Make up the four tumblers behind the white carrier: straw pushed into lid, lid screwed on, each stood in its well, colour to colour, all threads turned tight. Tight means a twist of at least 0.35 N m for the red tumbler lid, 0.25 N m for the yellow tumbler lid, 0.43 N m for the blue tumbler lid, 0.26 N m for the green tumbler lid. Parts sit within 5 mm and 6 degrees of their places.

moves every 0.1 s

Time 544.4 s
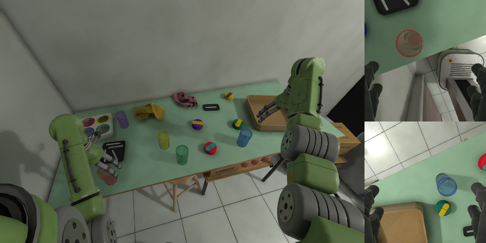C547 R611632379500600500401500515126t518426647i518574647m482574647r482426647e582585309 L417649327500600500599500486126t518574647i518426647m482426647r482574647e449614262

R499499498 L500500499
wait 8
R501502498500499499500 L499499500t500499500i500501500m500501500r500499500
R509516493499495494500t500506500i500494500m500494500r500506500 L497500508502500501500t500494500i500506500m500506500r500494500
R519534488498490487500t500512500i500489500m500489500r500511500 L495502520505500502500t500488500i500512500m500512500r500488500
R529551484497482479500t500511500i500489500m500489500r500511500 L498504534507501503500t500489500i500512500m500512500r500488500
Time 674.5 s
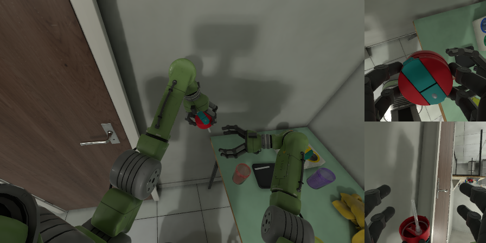C547 R551642354412537529472510404097t518444647i518556647m482556647r482445647e569624268 L524618366535593512593467481062t519538646i518461646m482464646r482537646e473592294

R556499466495513498500t500501500i500496500m500497500r500504500 L497493501i503554475m503550478r503449477
R553500463494514499500t500510501i500476499m500478499r500524499 Li503554475m503550478r503449477
R549502461494514499500t500499500i500498500m500499500r500501500 L499499499500500500500i503554475m503550478r503449477
R542510464495512500500t500506500i500492500m500492500r500507500 Li503554476m503550478r503449477
R533523470497509500500t500497499i500510500m500510500r500489500 Li503554476m503550478r503449477
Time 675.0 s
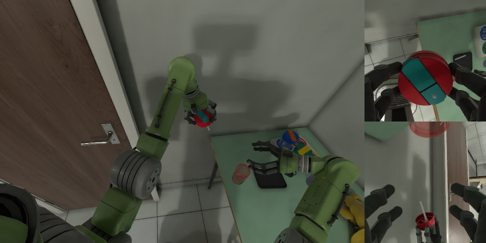C547 R578645337422542546450502414081t518449647i518546647m482546647r482455647e571625255 L523617367535593514593467486062t519538646i518461646m482464646r482537646e473592295

R525538477498505500500 Li503554476m503550478r503449477
R519551484499502500500 Li503554475m503550478r503449477
R515558489 Li503554475m503550478r503449477
R512559490 Li503554476m503550478r503449477
R510550491 Li503554476m503550478r503449477
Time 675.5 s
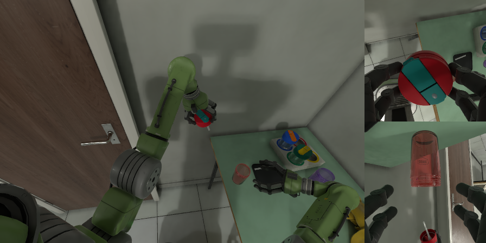C547 R589671329423542549446500416089t518447646i518552647m482552647r482448647e575632253 L523617367535593514593467486062t519538646i518461646m482464646r482537646e473592295

R507535493 Li503554476m503550478r503449477
R503520496 Li503554476m503550478r503449477
R500508498 Li503554476m503550478r503449477
Li503554476m503550478r503449477
Li503554476m503550478r503449477
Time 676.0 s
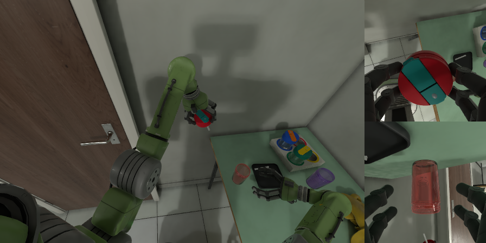C547 R591682327424542549446500416089t518447646i518552647m482552647r482448647e577635254 L523617367535593514593467486062t519538646i518461646m482464646r482537646e473592295

Li503554476m503550478r503449477
R497499501 Li503554476m503550478r503449477
R491502505 Li503554476m503550478r503449477
R483505510500501500500 Li503554476m503550478r503449477
R475508515 Li503554476m503550478r503449477
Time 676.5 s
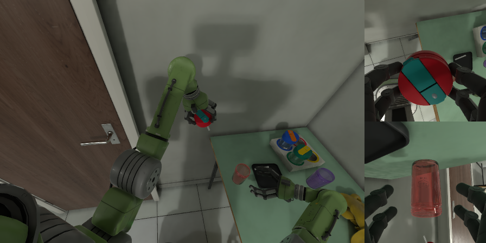C547 R588683329424542549445500416089t518447646i518552647m482552647r482448647e575636254 L523617367535593514593467486062t519538646i518461646m482464646r482537646e473592295

R471510518 Li503554476m503550478r503449477
R471510517 Li503554476m503550478r503449477
R476508513 Li503554476m503550478r503449477
R483506509 L499499499i503554476m503550478r503449477
R490503505 Li503554476m504550478r504449477
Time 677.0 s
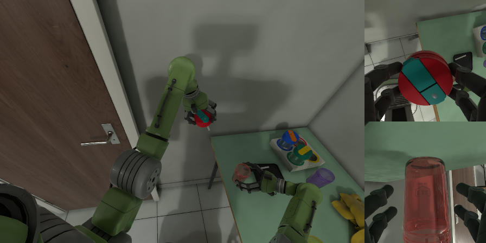C547 R575688337424542549445500416089t518447646i518552647m482552647r482448647e570638254 L523617367535593514593467486062t519538646i518461646m482464646r482537646e473592295

Li503554476m504550478r504449477
Li503554476m504550478r504449477
R499499499 Li504554476m504550478r504449477
Li504554476m504550478r504449477
Rt500509500i500496500m500496500r500505500 Li504554476m504550478r504449477
Rt500514500i500490500m500491500r500510500 Li504554476m504550478r504449477
Rt500514500i500489500m500489500r500512500 Li504554476m504550478r504449477
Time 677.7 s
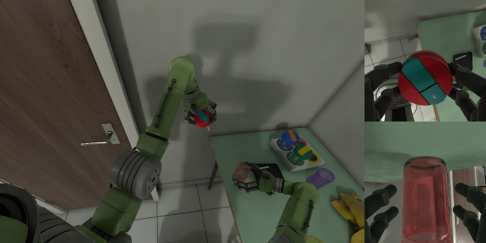C547 R574688338424542550445500416078t518455647i518549647m482549647r482452647e570639254 L523617367535593514593467486062t519538646i518461646m482464646r482537646e473592295

Rt500507500i500489500m500489500r500512500 Li504554476m504550478r504449477
Ri500488500m500489500r500512500 Li504554476m504550478r504449477
Rt500503500i500489500m500489500r500510500 Li504554476m504550478r504449477
Rt500501500i500500499m500500499r500500499 Li504554476m504550478r504449477
Rt500514498i500482496m500483496r500520496 Li504554476m504550478r504449477
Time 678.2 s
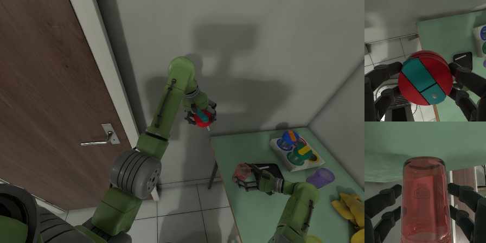C547 R574688338424542550445500416060t518462647i518538647m482537647r482462647e570639254 L523617367535593514593467486062t519538646i518461646m482464646r482537646e473592295

Rt500529492i500462487m500462487r500541486 Li504554476m504550478r504449477
Rt500540484i500446474m500447474r500555473 Li504554476m504550478r504449477
R499497499m500448475r500553474 Li504554476m504550478r504449477
R499492499t500537485i500446474r500551475 Li504554476m504550478r504449477
R497483502500501499500r500549476 Li504554476m504550478r504449477
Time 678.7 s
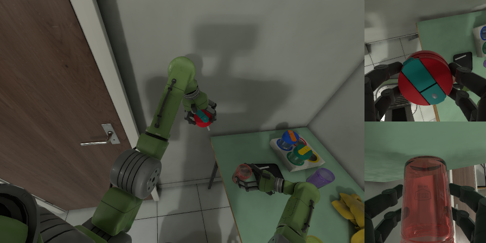C547 R574688338424542550445500416056t518466646i518537646m482535646r482468646e569638254 L523617367535593514593467486062t519538646i518461646m482464646r482537646e473592295

R494474507501503497500t500536486 Li504554476m504550478r504449477
R487470515502505495500 Li504554476m504550478r504449477
R478470526503509492500 Li504554476m504550478r504449477
R470473535503512490500 Li504554476m504550478r504449477
R464475539505515488500 Li504554476m504550478r504449477
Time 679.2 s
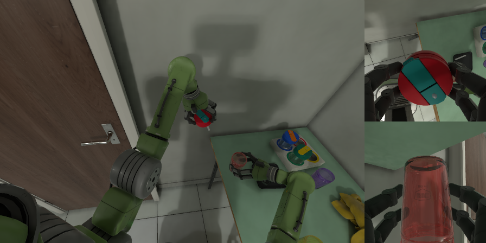C547 R567674349436549560436509424056t519466646i518537646m482535646r482467646e561638249 L523617367535593514593467486062t519538646i518461646m482464646r482537646e473592295

R458477541506516487500 Li504554476m504550478r504449477
R454477541507517488500 Li504554476m504550478r504449477
R454477537508516489500 Li504554476m504550478r504449477
R455476531509515490500 Li504554476m505550478r504449477
R462477522508511493500 Li504554476m505550478r504449477
